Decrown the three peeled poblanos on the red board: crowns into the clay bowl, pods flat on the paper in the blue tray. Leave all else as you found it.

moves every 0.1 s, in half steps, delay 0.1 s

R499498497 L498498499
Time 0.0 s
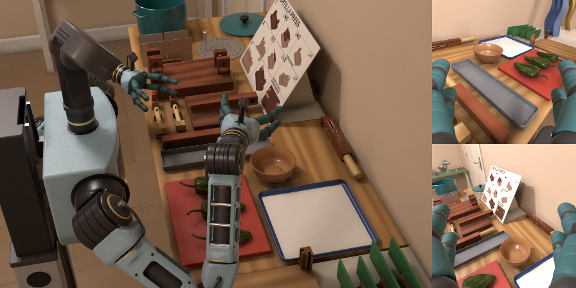C538 R515713551526513596596509472112t519434631i519566631m481566631r481434631e490765451 L451760641580512442443489419111t519566631i519434631m481434631r481566631e370773609

R498494499 L498492499
R497480498e502482501 L499478497e500482500
R497460498e502464501 L499460497e500464500
R497444496e502446501 L499444497e500448500
R497436496e502440501 L497438498e500442500
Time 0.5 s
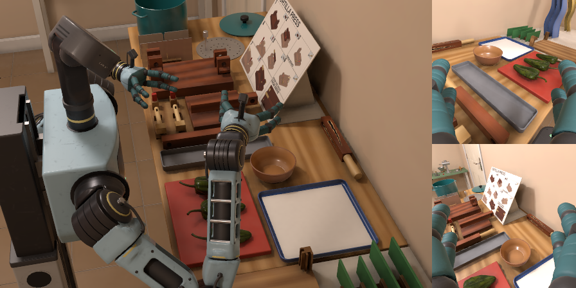C538 R515709551526513596596509472112t519434631i519566631m481566631r481434631e490763452 L451756641580512442443489419111t519566631i519434631m481434631r481566631e370771609

R499442497e498442499 L497442498e500442500
R498456499e495454497 L498456499e499450497
hold
hold
hold
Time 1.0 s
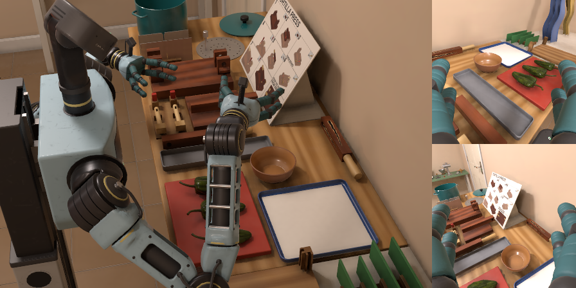C538 R515701551526513596596509472112t519434631i519566631m481566631r481434631e490753451 L451747641580512442443489419111t519566631i519434631m481434631r481566631e370761609

hold
B500500501
B496498509
B488495526
B480491544
B475489556
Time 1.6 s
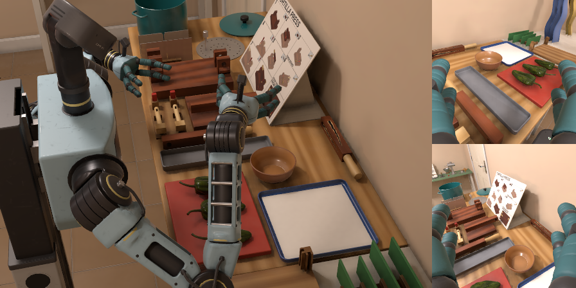C538 R512701554522514597597510477112t519434631i519566631m481566631r481434631e490752453 L444747641583512445446489416111t519566631i519434631m481434631r481566631e366761607

R492496493 B474488557
B478490549
B486493533
hold
L506502501
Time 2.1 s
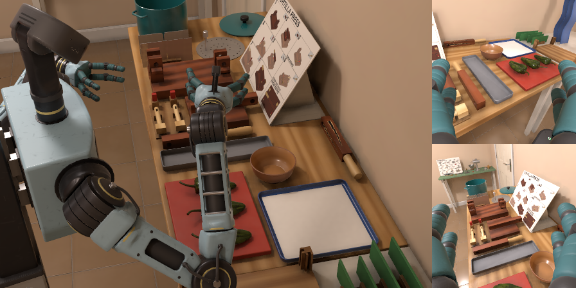C538 R496700562506513599599509493112t519434631i519566631m481566631r481434631e493752460 L415746637591512459460489409111t519566631i519434631m481434631r481566631e343760590

hold
hold
hold
hold
hold
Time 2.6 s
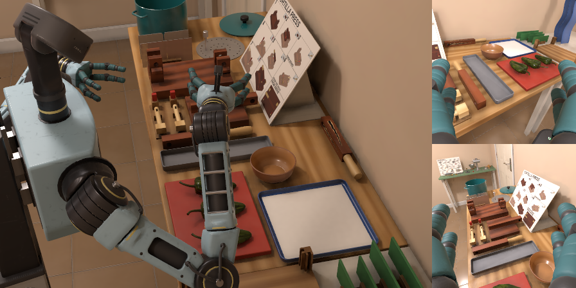C538 R497700563506513599599509493112t519434631i519566631m481566631r481434631e493752460 L415747637591512459461489409111t519566631i519434631m481434631r481566631e343761590

hold
R500510500495502504500t500508500i500492500m500492500r500508500 L508502498512502500500t500492500i500509500m500509500r500492500
R502522501492502509500t500512500i500488500m500488500r500512500 L518504496527504501500t500488500i500512500m500512500r500488500
R503540504484504516500t500511500i500489500m500489500r500511500 L534508496546510503500t500489500i500512500m500512500r500488500
R508554507478506522500t500511499i500489499m500489499r500510499 L549510495563514503500t500489500i500511500m500511500r500489500
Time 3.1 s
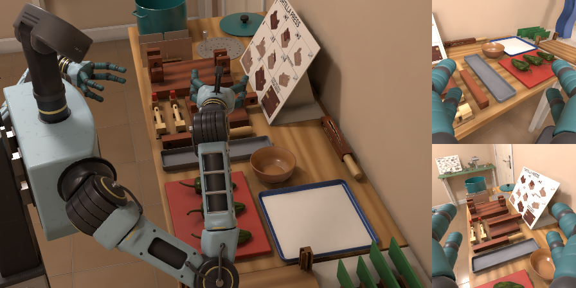C538 R497702563506516599599512492097t519444631i519557632m481557632r481443632e493752460 L417748637590515459459496409097t519557631i519443631m481443631r481558631e343761590

R509566508474510527500t500502501i500496501m500496501r500504501 L562514496576522504500t500489500i500511500m500511500r500489500
R513574510472512530500t500512501i500481501m500481501r500519501 L575516494583526503500t500489500i500511500m500511500r500489500
R512580507469514531500t500503500i500496500m500496500r500504500 L586518489588532503500t500489500i500511500m500511500r500489500
R513582505468514533500t500514499i500481499m500481499r500519499 L600518480588536503500t500489500i500511500m500511500r500489500
R514582503468516533500t500498499i500503499m500503499r500497499 L615518466587542505500t500489500i500511500m500511500r500489500
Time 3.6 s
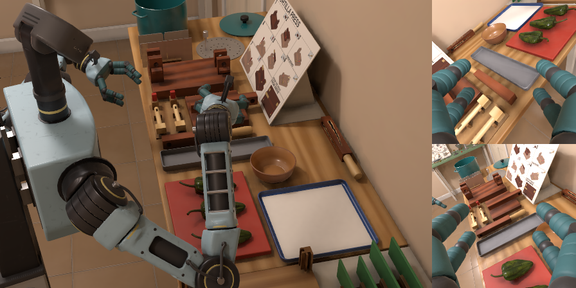C538 R499715565508532594595526483071t519455632i519543632m481543632r481457632e493752460 L429751637584536459447534422069t519542631i519457631m481457631r481544631e347762599

R515582502469518531500t500496499i500506499m500506499r500494499e499504513 L628516448584546506500t500488500i500511500m500511500r500489500e531470595
R514582499467520530500 L633516426578548505500t500488500i500512500m500512500r500488500e536458603
R514582496467520530500t500497500 L632518407571548503500t500494500i500511500m500511500r500489500
R512582495467522530500 L624518386564546504500t500496500i500506500m500506500r500494500
R511582492468522528500 L611518372557546504500t500497499i500504499m500504499r500496499
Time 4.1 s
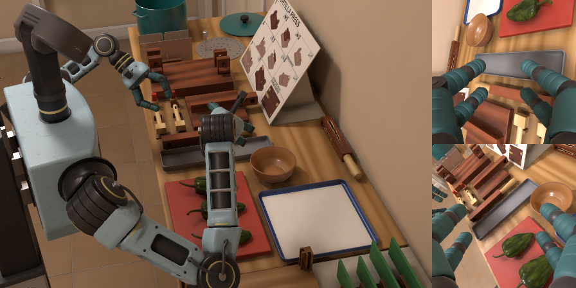C538 R502733566509555583583541463078t519453631i519547631m481547631r481453631e493753462 L456756625568563462427564476034t519525631i519474632m481474632r481526632e354756618

R509578491470524525500 L590516364550544505500t500492498i500510497m500510497r500490497
R506572490471522523500 L568518366544542504500t500499500i500502500m500502500r500498500e591406599
R505570487472524521500 L548520364541542505500e612454565
R500572484471526523500 L534520357541544505500m500497501r500503501e644518525
R496576482469528522500 L522520343543552508500
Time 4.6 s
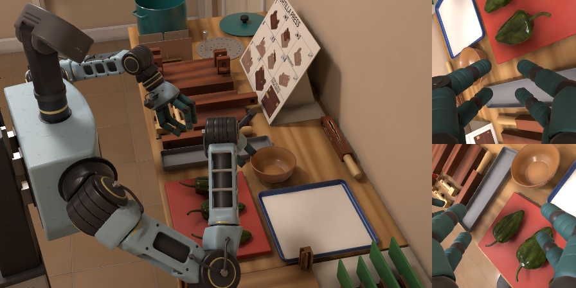C538 R504749564510572568569545443078t519452631i519547631m481547631r481452631e493753464 L472760599554578468424562520027t519522631i519478631m481478631r481522631e370740639

R490578481469530522500 L506524329545560509500i500499500
R483576477468530521500 L493530329546568512500
R475574475469532519500e488516516 L480538335548574513500
R466572472470530517500e484520516 L477544357543572513500
R457568471471530516500e486518513 L480552384534564512500
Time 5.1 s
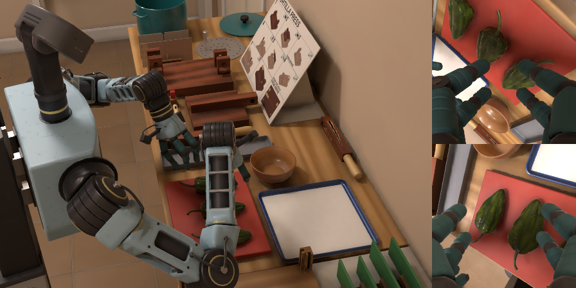C538 R502765560511586549548539422078t519452631i519547631m481547631r481452631e491755466 L473767568535590474438543566029t519523631i519477631m481477631r481523631e404751634

R454560472473528512500e497504505 L488552415525550512500
R455550475476524510500e502498501 L493548443516536509500
R460538478482518508500e503496499 L496536466510524506500
R467528481487514507500e504496497
R475518488491510504500e505494498 L498508492
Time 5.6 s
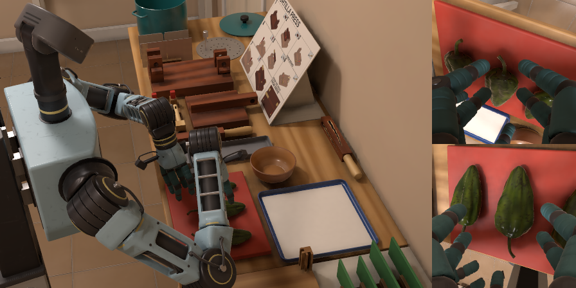C538 R494776554511594533531528409078t519452631i519547631m481547631r481452631e490757467 L471776553523595480459528587029t519523631i519477631m481477631r481523631e421754624

hold
R493504496
hold
hold
hold
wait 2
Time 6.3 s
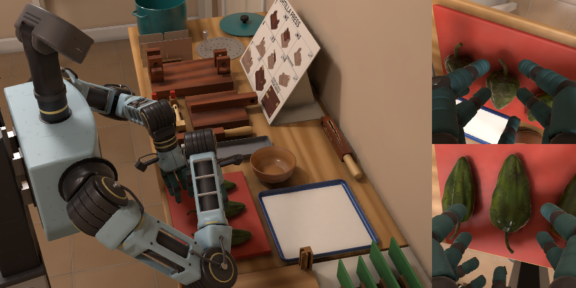C538 R492778553511595530528526407078t519452631i519547631m481547631r481452631e490756467 L471777553522596480460527588029t519523631i519477631m481477631r481523631e421754623

hold
R496498500 L497498498
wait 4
R500508500496502500500t500499500i500502500m500502500r500499500 L501510498t500497499i500504499m500504499r500496499
R501518503489504499500e509490512 L504524497t500494498i500509497m500509497r500491497
R503536506483508497500e515482522 L507542495t500498499i500503499m500503499r500497499
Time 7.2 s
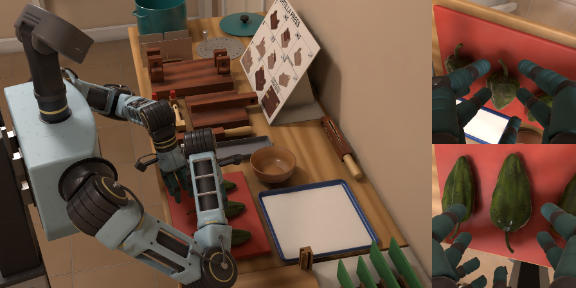C538 R491778553511595529527525407080t519452631i519548631m481548631r481452631e490756467 L471777553522596480460527588026t519521631i519479631m481479631r481521631e421755623

R506550510478510494500t500499500r500499500e520476530 L511556492t500501501i500499501m500499501r500501501
R508562511480508495500e518478526 L512562491
R508564511486506497500e510488519 L513562489m500497501
R507558508 L510552490
R506548506 L506542490i500499500
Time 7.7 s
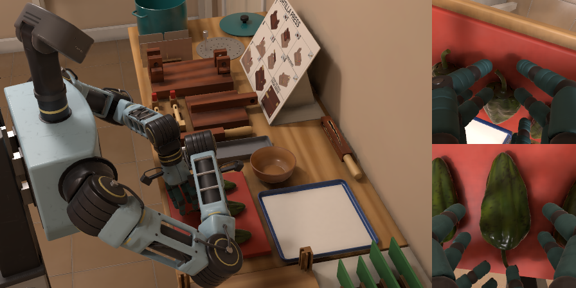C538 R493788555514598517523513404081t519451631i519549631m481549631r481451631e493753472 L473787551522596480460527588025t519521631i519480631m481480631r481520631e419757622

R503530504 L503526495
R500516500
L498504499
L498500499
hold
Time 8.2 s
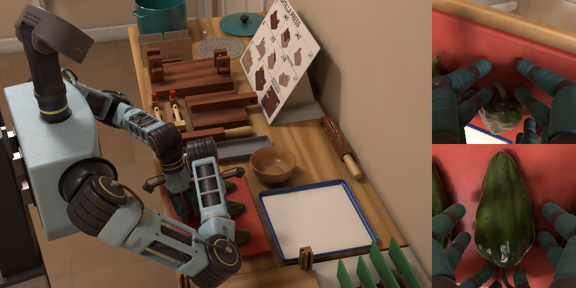C538 R494794555514598516523512403081t519451631i519549631m481549631r481451631e493754472 L474793550522596480460527588026t519521631i519479631m481479631r481521631e418759621

hold
Lt500493500i500507500m500509500r500491499
hold
Lm500509499r500491499
Lm500510498r500491499
Lm500509498r500492499
Lr500494499
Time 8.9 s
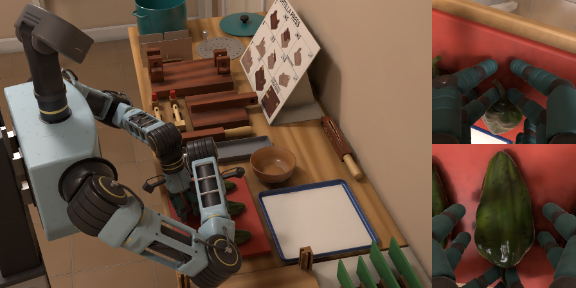C538 R494794555514598516523512403081t519451631i519549631m481549631r481451631e493754472 L474793550522596480460527588012t519514631i519485631m481489630r481511630e418759621

Lm500510497r500490497
Lm500511496r500488495
Lm500512495r500487494
Lm500513494r500486494
Lm500514494
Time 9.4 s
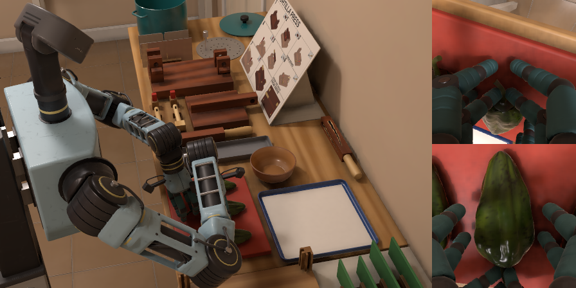C538 R494794555514598516523512403081t519451631i519549631m481549631r481451631e493754472 L474793550522596480460527588012t519514631i519486631m481491631r481509631e418759621

Lr500486493
hold
hold
Rt500511500i500488500m500488500r500512500
hold
Rt500511500i500488500m500488500r500511500
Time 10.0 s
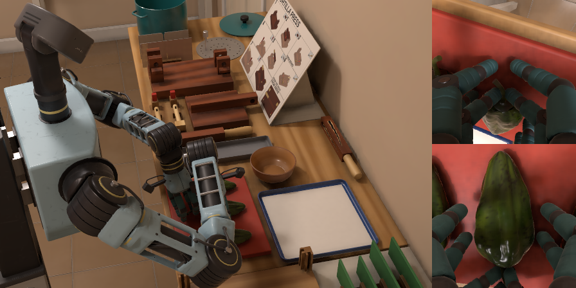C538 R494794555514598516523512403077t519453631i519547631m481547631r481453631e493754472 L474793550522596480460527588012t519514631i519486631m481491631r481508631e418759621

Rt500502500i500499500m500499500r500501500
Rt500507499i500489499m500487499r500513499
Rt500505500i500495500m500495500r500504500
Rt500505500i500495500r500505500
Rt500504499i500493499m500493499r500507499
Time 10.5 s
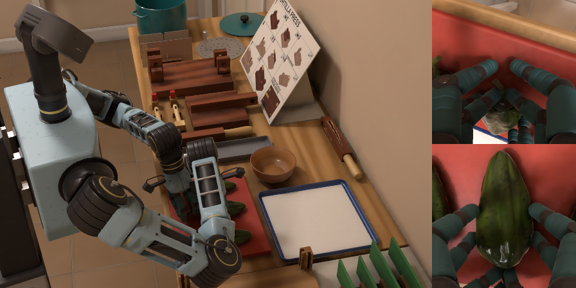C538 R494794555514598516523512403051t519467631i519534631m481538631r481461631e493754472 L474793550522596480460527588012t519514631i519486631m481491631r481508631e418759621

Rt500515497i500477495m500476496r500524496
Rt500524493i500463487m500462488r500539488
R500498500t500524493i500464487m500463488r500538488 L498498499
R502498501t500517496i500476492m500476492r500526492 L497496498
R503496502t500509499i500488497m500487497r500514497 L494494499
R506496501t500506500i500493499m500493499r500509498 L490494497
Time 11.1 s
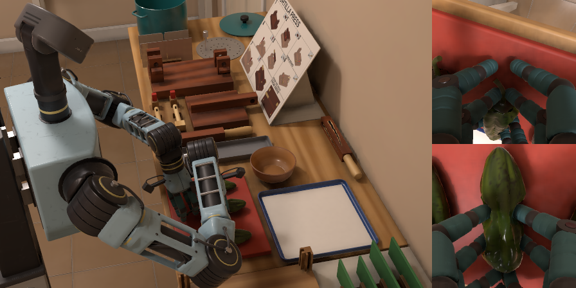C538 R494794555514598516523512403020t518480628i519516628m481519628r481479629e493754472 L474793550522596480460527588012t519514631i519486631m481491631r481508631e418759621

R506494501t500504500i500495500m500496500r500506499 L489492496
R509494500t500504499i500496499m500497499r500505499 L489492496
R512490502t500504499i500496499m500497499r500504499 L488488498
R517482503503500499500t500503499i500496499m500496499r500505499 L489482503
R527468506506502497500i500495499m500496499r500505499 L488470509499500497500
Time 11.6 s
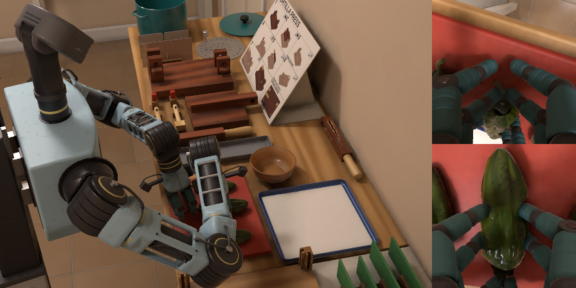C538 R496793556514598516522512403030t518477631i519523631m481526631r481473631e493753472 L472791550522596480460527588012t519514631i519486631m481491631r481508631e418759621

R537454507509502496500t500503500i500495499m500495500r500505500 L488458514498500495500
R542450507512502495500m500495500 L487454516
R538454505512502495500i500494499r500505499 L488458514500500496500
R528464504i500494499m500494499 L490468510
R517478503 L494480506501500498500
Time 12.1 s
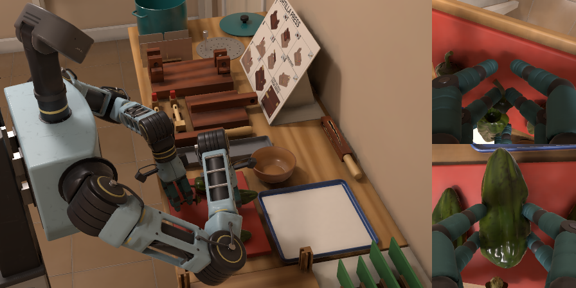C538 R502786557516596521522517404037t518474632i519527632m481530632r481469632e495750471 L470784552524595479461529587012t519514631i519486631m481491631r481508631e417757624

Rt500505499
hold
hold
hold
R511496497501500498500i500494499 L513498510
R527494497 L531494522
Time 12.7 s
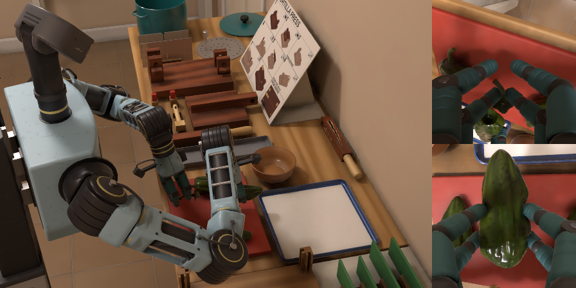C538 R505783558517596523522519404038t518474632i519528632m481531632r481468632e496749471 L470782553525595480461529587012t519514631i519486631m481491631r481508631e417756624

R554490494500502496500t500504499r500507499 L560490540503502499500
R577488493499502493500 L585486557505504498500
R600486489499504493500 L603484569505506498500
R613484487500502491500 L613484577505504498500
R620486487500502491500 L615486581505504498500
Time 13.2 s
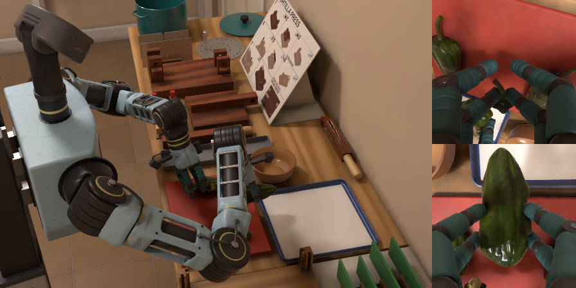C538 R513782557520595523521518404039t518473632i519529632m481531632r481468632e498746470 L479781560525595481462528588012t519514631i519486631m481491631r481508631e420752626

R621490488500502491500 L619488583505504498500
R621494488498502492500 L618490584507504499500
R622500486 L618496589507504499500
R622504486496500495500 L616502588506504497500
R620512487495500497500 L615508590506504497500
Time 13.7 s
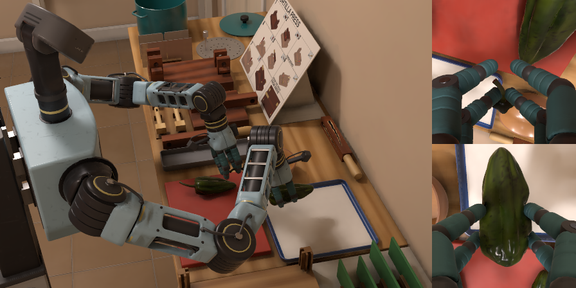C538 R540780555524595521521516404039t518473632i519529632m481531632r481468632e501741472 L505778578523596484465524591012t519514631i519486631m481491631r481508631e429746625

R612524489 L613514589506504497500
R599538491496500495500 L609524584506504497500
R570552493 L591546562506504497500
R540560497497500496500 L570570539508504498500
R517558498 L545576518
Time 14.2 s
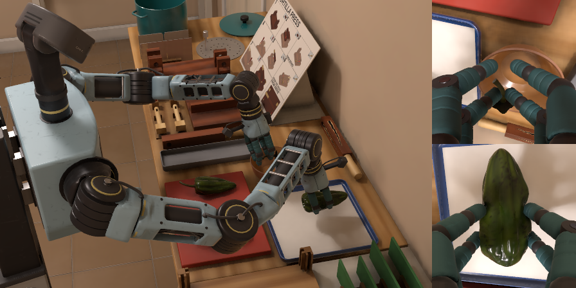C538 R561786553525595518521513403039t518473632i519529632m481531632r481468632e502736481 L527782594523596486468521592012t519514631i519486631m481491631r481508631e440739618

R505550498 L525568505
R498534499 L512544500
hold
hold
hold
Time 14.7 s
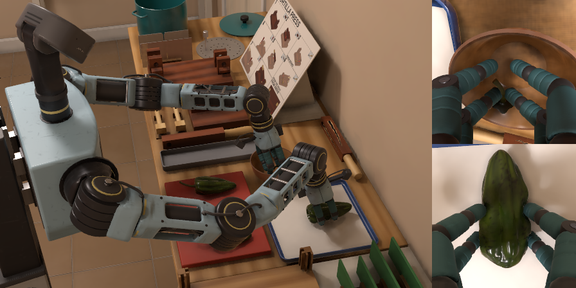C538 R564795553526595518521512403039t518473632i519529632m481531632r481468632e500738484 L534794597523597488469519593012t519514631i519486631m481491631r481508631e444739611

hold
hold
R498500499t500503499i500495499m500496499r500505499 Lm500502499r500498499
Rt500493500i500505500m500504500r500497500 L497500498m500499500r500499500
Rt500483500i500515500m500513500r500488500 L496502500t500502500i500498500m500498500r500502500
R496500500t500481499i500517499m500514499r500486499 Lt500505500i500495500m500496500r500504500
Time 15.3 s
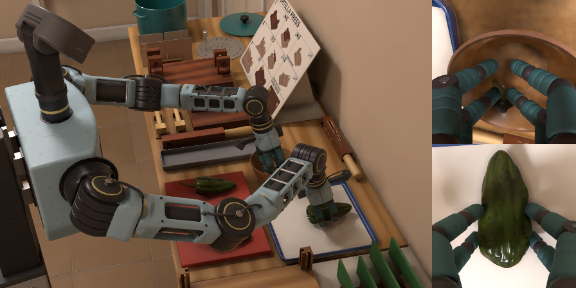C538 R564796553526595518521512403047t518469632i519532632m481535632r481465632e500738484 L534794596523597488469519593012t519514631i519486631m481489631r481509631e444740611

Ri500514499m500513499r500488499 L497500501t500510500i500490500m500487500r500514500
Rm500507499r500493499 L498498499t500507500i500493500
Ri500503499r500497500 Lm500492500
R498496499 L498496499r500504500
Rm500499500
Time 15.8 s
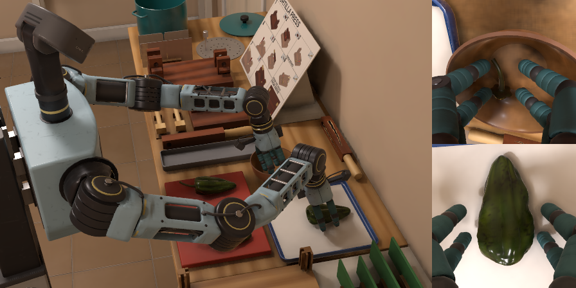C538 R564796553526595518521512403079t518452631i519547631m481548631r481452631e500738484 L534795597523597488469519593029t519523631i519477631m481477632r481522631e444740611

R497492498m500499500r500501500 L496492500
R493482496 L493478501500502500500
R489468491502500501500e502500488 L489460503
R484448488503500502500e505498475 L481434501497504501500
R477434485 L469420494497506501500
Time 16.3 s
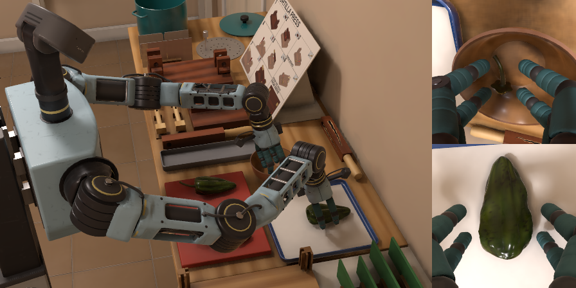C538 R563793552526595518521513403079t518452631i519547631m481548631r481452631e501738483 L533791597523597488470519594029t519523631i519477631m481477632r481523631e444739612

R467428481505500503500 L451424465495508502500
R453430478505500503500 L432440437496508503500
R429442472507500504500 L417460410495508504500
R405456465507500504500 L410476395495510504500e472524517
R386470462507500504500 L408484386494510503500
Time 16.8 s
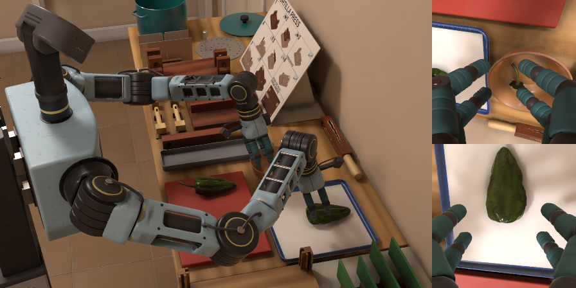C538 R555780549525594522521517404079t518452631i519547631m481548631r481452631e502738473 L522779587522596485474521594029t519523631i519477631m481477632r481523631e439740618

R378478459506500506500 L405488383494510503500
R375484457508500507500 L403490382494510503500
R375490457507500508500 L403492382495510504500
R373498456504500509500 L402496384494510506500
R373504456503500511500e471516440 L402498384494510506500
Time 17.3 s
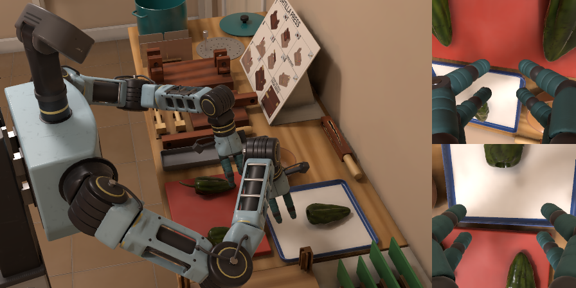C538 R532776541523594527520523405079t518452631i519547631m481548631r481452631e498741456 L505776565520596481480523595029t519523631i519477631m481477632r481523631e435745619

R374508455500500512500e469516444 L401502385494510503500
R374510455500500512500 L401504385494508503500
R379512458500500512500 L401508390494508503500
R387512460500502512500 L406510394495508504500
R407512466 L420508414496508503500
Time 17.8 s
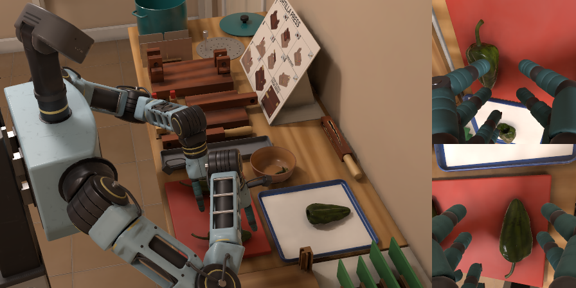C538 R508777532517594528518525405079t518452631i519547631m481548631r481452631e493744444 L486777542517596477485526595029t519523631i519477631m481477632r481523631e434751614

R430510474 L439506434496506503500
R455506486500500504500 L462504461
L480502482
hold
hold
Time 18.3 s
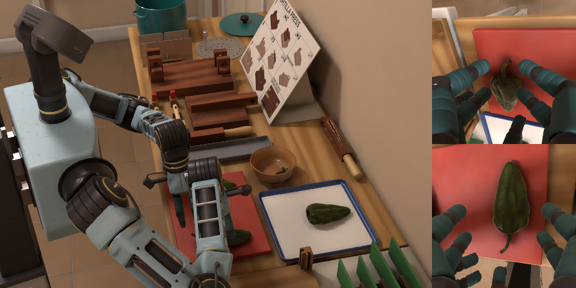C538 R497779528514595529517526405079t518452631i519547631m481548631r481452631e489744438 L477778532515596475487527595029t519523631i519477631m481477632r481523631e435754609

hold
R499506502496500500500t500502500i500498500m500499500r500501500 L499510497t500499500i500501500m500502500r500499500
R501516503489498499500t500506500i500492500m500492500r500508500 L501522494500502500500t500495498i500507498m500507498r500494498
R503530506480498498500t500502500i500498500m500499500r500501500 L503540490t500499500i500501500m500502500r500499500
R505542507476498498500m500499500r500501500 L505552487t500499500r500499500
R506554510479498497500 L506558485t500501501i500498501r500501501
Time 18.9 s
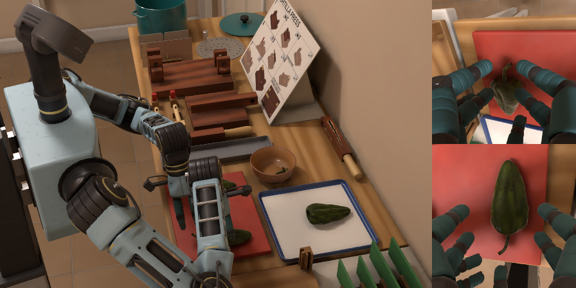C538 R497781528514596524517522404071t518456631i519543631m481544631r481456631e490745441 L477781531515596475488527595023t519520630i519481630m481481631r481520630e435755608

R506560510 L506556485
R507556508 L505550487m500499500
R503546506 L503540490
R503528504 L501524494
R499514502500500500500
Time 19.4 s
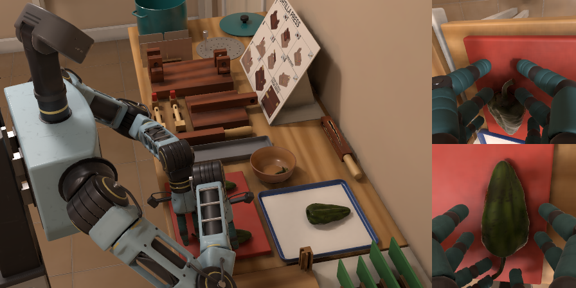C538 R499792530515598515518512402074t518455631i519545631m481545631r481455631e490749446 L478792528514596475488527596026t519521631i519479631m481479631r481521631e433758606

L498504499
hold
hold
hold
Lt500493500i500508500m500508500r500492500
Lm500510499r500491499
